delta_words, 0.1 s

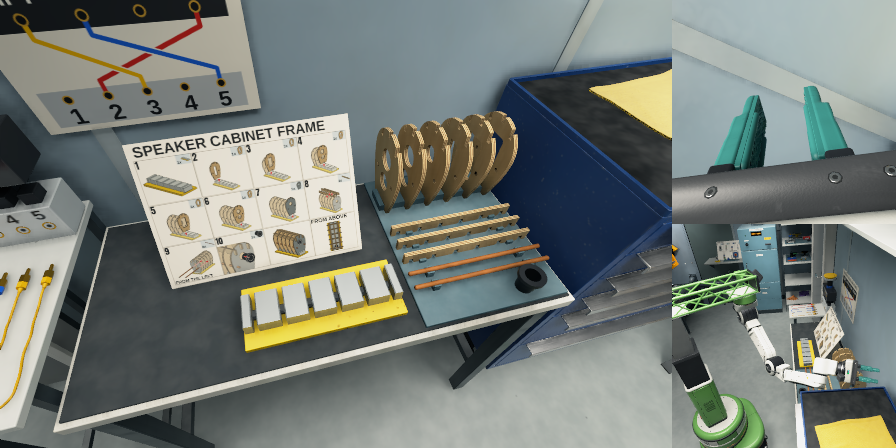R 597 142 687, 14 -5 99, 57 82 -4, 36. Base. Head -44 50. Camera 627, 0 77 64, 100 0 0

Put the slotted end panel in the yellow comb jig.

R left 43 down 25 near 15 tipnear 12 ccw 12 tipright 8
